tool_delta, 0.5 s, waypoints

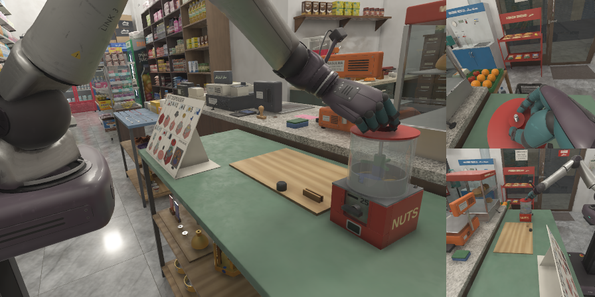R 323 144 532, 64 72 25, 35 1 -94, 16, tips 16 25 125, 16 66 126, 7 45 62, -10 43 56, -22 42 51. Base. Camera 391, -2 31 95, 100 7 0

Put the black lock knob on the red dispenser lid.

R491500450500500500513t499492500i499510500m500499508r500498508l501498506 B500500500
